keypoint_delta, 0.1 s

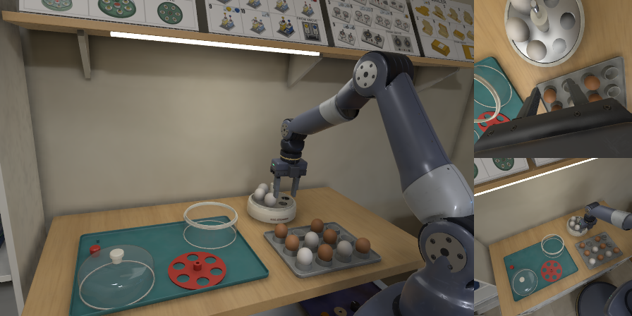R 190 403 945, -2 100 4, 96 0 29, 55. Base. Camera 540, 2 29 96, 100 -7 0

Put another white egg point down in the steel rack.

R530516453501500500499499506 B500500500
